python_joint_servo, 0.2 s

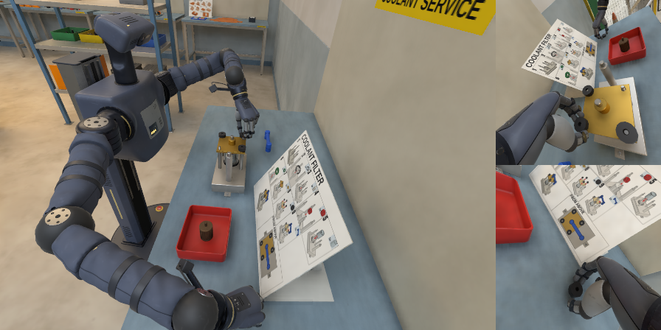R joints 84 71 -87 56 122 -68 -63, 560 -547 867, 0 0 -100, 75 67 -1, 34, tips 15 22 125, 24 70 126, 7 71 126, -10 40 66, -21 39 59. L joints 110 41 -92 118 89 -61 33, 465 45 1003, 0 1 -100, -67 75 1, 23, tips 15 -28 125, 23 -66 125, 6 -64 125, -10 -43 56, -22 -42 51. Torso joints 591. Base. Camera 571 -768 1497, -7 78 -62, 99 14 6
right.servo_j([1.470, 1.232, -1.515, 0.980, 2.129, -1.187, -1.108])
right.gripper.move(0.034)
right.move_thumb(0.015, 0.022, 0.125)
right.move_index(0.024, 0.070, 0.126)
right.move_middle(0.007, 0.071, 0.126)
right.move_ring(-0.010, 0.040, 0.066)
right.move_little(-0.021, 0.039, 0.059)
left.servo_j([1.914, 0.724, -1.611, 2.053, 1.557, -1.060, 0.568])
left.gripper.move(0.023)
left.move_thumb(0.015, -0.028, 0.125)
left.move_index(0.023, -0.066, 0.125)
left.move_middle(0.006, -0.064, 0.125)
left.move_ring(-0.010, -0.043, 0.056)
left.move_little(-0.022, -0.042, 0.051)
torso.move(0.591)
base.move(0.000, 0.000, 0.000)

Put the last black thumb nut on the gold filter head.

right.servo_j([1.467, 1.228, -1.514, 0.975, 2.130, -1.186, -1.110])
right.gripper.move(0.024)
right.move_thumb(0.015, 0.028, 0.125)
right.move_index(0.024, 0.064, 0.126)
right.move_middle(0.007, 0.065, 0.126)
left.servo_j([1.796, 0.726, -1.503, 1.939, 1.785, -1.071, 0.039])
left.gripper.move(0.008)
left.move_thumb(0.016, -0.040, 0.122)
left.move_index(0.022, -0.060, 0.123)
left.move_middle(0.006, -0.059, 0.123)
left.move_ring(-0.011, -0.044, 0.056)
left.move_little(-0.021, -0.042, 0.051)
